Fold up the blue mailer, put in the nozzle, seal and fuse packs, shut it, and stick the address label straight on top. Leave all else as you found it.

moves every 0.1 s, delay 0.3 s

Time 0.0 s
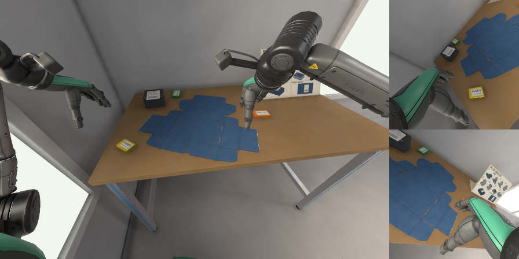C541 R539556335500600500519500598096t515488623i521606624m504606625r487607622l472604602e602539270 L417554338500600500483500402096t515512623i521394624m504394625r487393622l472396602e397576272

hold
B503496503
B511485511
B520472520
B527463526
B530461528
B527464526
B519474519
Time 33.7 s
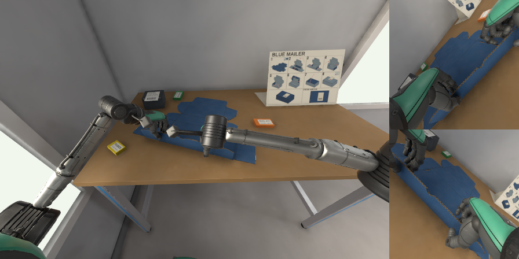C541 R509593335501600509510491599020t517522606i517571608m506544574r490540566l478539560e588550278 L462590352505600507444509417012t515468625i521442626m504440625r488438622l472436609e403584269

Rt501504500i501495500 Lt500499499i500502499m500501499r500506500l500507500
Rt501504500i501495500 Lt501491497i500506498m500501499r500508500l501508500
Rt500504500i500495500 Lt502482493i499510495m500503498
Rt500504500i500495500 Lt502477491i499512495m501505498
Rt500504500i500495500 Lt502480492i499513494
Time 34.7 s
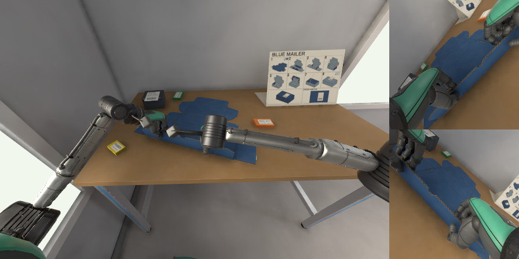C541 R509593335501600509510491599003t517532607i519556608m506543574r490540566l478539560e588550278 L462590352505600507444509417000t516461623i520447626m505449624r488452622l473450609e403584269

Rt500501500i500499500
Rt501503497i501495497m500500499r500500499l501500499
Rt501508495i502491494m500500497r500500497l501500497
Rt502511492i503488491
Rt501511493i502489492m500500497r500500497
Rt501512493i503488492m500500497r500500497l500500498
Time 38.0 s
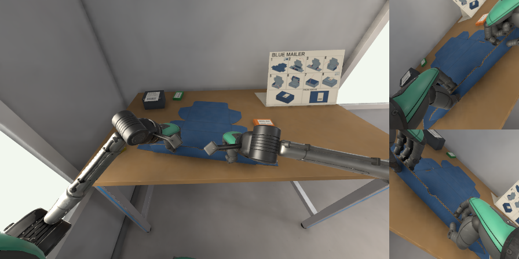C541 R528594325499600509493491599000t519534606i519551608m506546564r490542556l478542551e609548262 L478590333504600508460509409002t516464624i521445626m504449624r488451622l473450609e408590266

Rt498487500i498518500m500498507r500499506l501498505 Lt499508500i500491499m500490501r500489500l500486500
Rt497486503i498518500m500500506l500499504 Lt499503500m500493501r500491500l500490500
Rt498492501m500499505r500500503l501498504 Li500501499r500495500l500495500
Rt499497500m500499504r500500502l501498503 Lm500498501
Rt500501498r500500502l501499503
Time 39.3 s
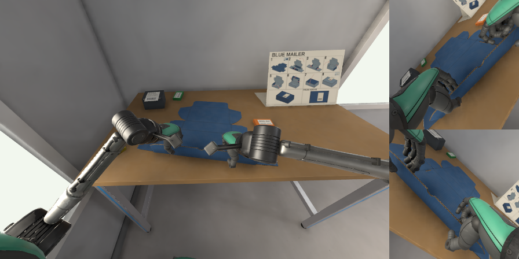C541 R528594325499600509492491599028t516517607i516577608m506544574r490540566l479539559e609548262 L478590333504600508460509409022t515472624i521435625m504435625r488434622l473432609e408590266

R501465492505501500500 L501465495505502498500t500502500i500498500m500498500r500497500l500497500
R504477499504498500500 L504477503503507500500t500507500i500493500m500493500r500492500l500492500
R507490506502495500500 L507490510501513502500t500513500i500487500m500487500r500488500l500487500
R509497510502493501500 L509498515500516503500t500517500i500483500m500483500r500487500l500484500
R510498510502493501500 L509499516500517503500t500518500i500482500m500482500r500485500l500484498
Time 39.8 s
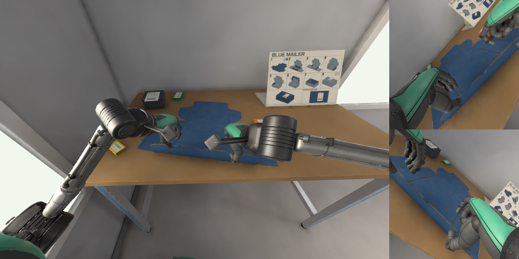C541 R528580322499599516493484598028t516517607i516577608m506544574r490540566l479539559e610543261 L478577331507599515459516410026t515474625i521433625m504432626r488432622l473430609e408588270

R509498509502493501500 L510498516500517502500t500518500i500482500m500482500r500482500l500485496
R509498509502494500500 L510498516500516502500t500515500i500486500m500486500r500484500l500488496
R509498509501494500500 L510498516500516502500r500489500
R509498509501493501500 L509499516501516503500
R509497509502493501500 L509498516501517503500
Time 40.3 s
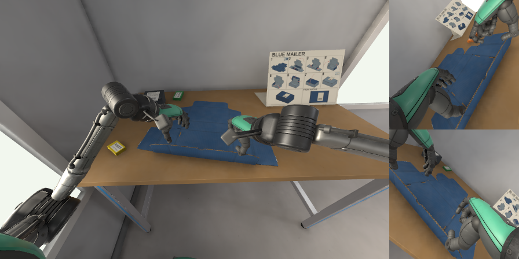C541 R532577326496598520483480596028t516517607i516577608m506544574r490540566l479539559e614542255 L483574338506599514436514424072t515496625i521409626m504409626r488411622l472408608e411584277

R509498509502494501500 L510498516500517502500
R509498509502494501500 L510498516500516502500
R509498510502493501500 L509499517500516503500
R509497509502493500500 L509498517501516503500
R510497509502494500500 L510498516501516502500
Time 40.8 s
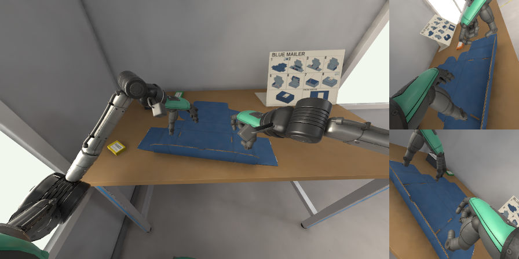C541 R536576331493597521472478593028t516517607i516577608m506544574r490540566l479539559e617542251 L488574346505599512416510446090t515506625i521401625m504401626r487400622l472402606e415580285

R509498509502494501500 L510498516500516502500
R509498509502493501500 L509499516500516503500
R509498509501493501500 L509500516501516503500
R508498508501495501500 L508504514501514502500
R505498505501497500500 L505515508500509501500
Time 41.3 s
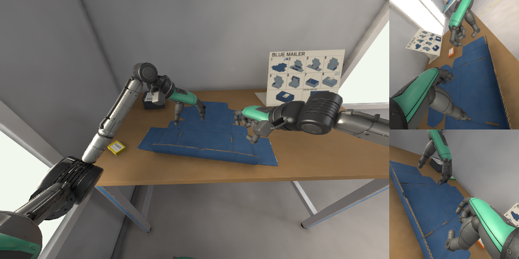C541 R541575336490597524462474589028t516517607i516577608m506544574r490540566l479539559e619541247 L493573354503599511404506473090t515506625i521401625m504401626r487400622l472402606e423574293

L502527503
L500534500
L499536499
L500536499
L500533500
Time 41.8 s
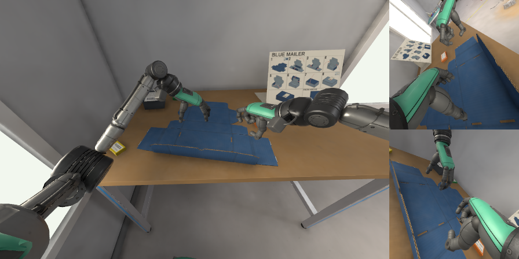C541 R544574339487596524455473585028t516517607i516577608m506544574r490540566l479539559e620541246 L496579360502599510400503492090t515506625i521401625m504401626r487400622l472402606e428571297

L500521500
hold
hold
hold
hold
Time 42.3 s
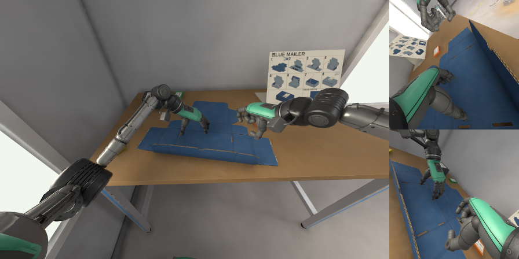C541 R544574339487596524455473585028t516517607i516577608m506544574r490540566l479539559e620541246 L496595360502599510400502492090t515506625i521401625m504401626r487400622l472402606e427578292

L500501500
L500506500
L500512499
L501515499
L501515500
L500512500
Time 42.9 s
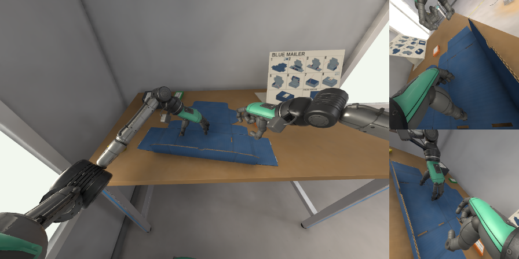C541 R544574339487596524455473585028t516517607i516577608m506544574r490540566l479539559e620541246 L496597360502599510400503492090t515506625i521401625m504401626r487400622l472402606e427578292

L499513500
L498515500i500501500
L498517501t501491502i500504501m500502500
L497518501t502484503i500507501m500503500
L497519501t502483503i500508501
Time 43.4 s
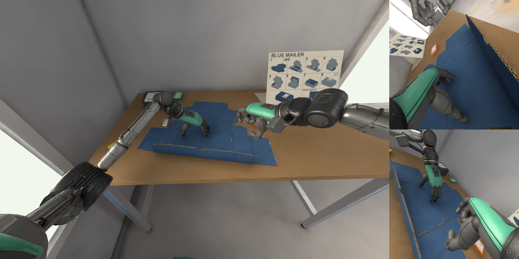C540 R544574339487596525455472585028t516517607i516577608m506544574r490540566l479539559e620541247 L496600360501599511400502492092t514508624i521401626m504401625r487400622l472402606e427579291

hold
Lt502485503i500507502
L497520501t502487502i500506501
Lt502489502i500505501m501501500
hold
Lt502490502i500504501
R501502506500499500500 Lt502492502i500503501m500500501
R508509522498495499500 Lt502494502i500502501m500499501
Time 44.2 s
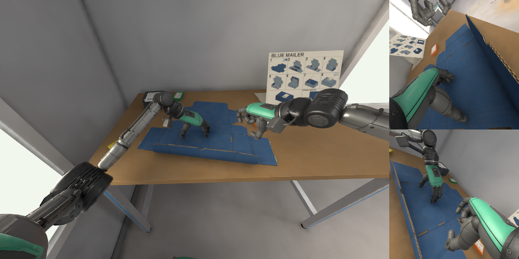C540 R544574339487596525455472585028t516517607i516577608m506544574r490540566l479539559e620541247 L496600361501599512400502492092t513508624i521401625m503403625r487400622l472402606e427580292

R515517540496491498500e489500521 Lt502495501
R520520550495490497500
R521520551496489497500 Lt502491501i501503500m501500500
R521521551496489497500 Lt502486503i501505501m500501500
R520521550496489497500 Lt502488503
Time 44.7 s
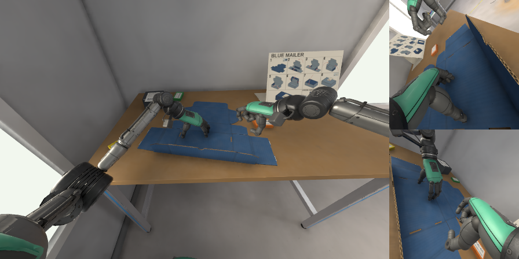C540 R548578349487597520448476582028t516517607i516577608m506544574r490540566l479539559e618541252 L496600361501599512400502492091t513509624i520401626m503403625r487400622l472402606e427580292

R518522546496490497500 Lt502490503i500504501m500500501
R515526538497492497500 Lt502492502i500503501
R509531523
R503534510500499499500 Lt502488502i500505501m500501500
R500524504 Lt502484502i500506501m500502500
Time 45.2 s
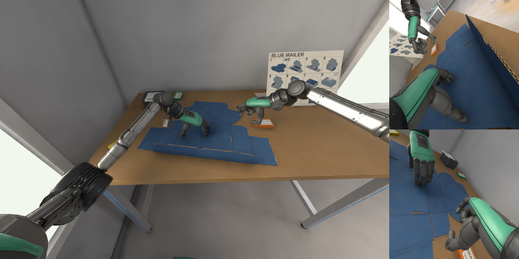C540 R558588372489599511432485572028t516517607i516577608m506544574r490540566l479539559e603546269 L496600360501599512400502492091t513508624i520401626m504403625r487400622l472402606e427580292

hold
R500502503 Lt502486503
Lt502489502i501504500m500501500
R500504502 Lt502492502i501503500m501500500
R499512503 Lt502493501i501502500
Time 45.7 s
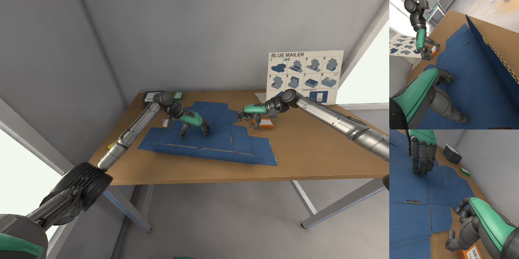C540 R560598375490599510430485570028t516517607i516577608m506544574r490540566l479539559e596551274 L496600361501599512400502492092t513508624i520401626m504402625r487400622l472402606e427580292

R499519503 Lt502494502
R499517503 Lm500499501
R500509503 Li500501501
Lt502495501
R500504502
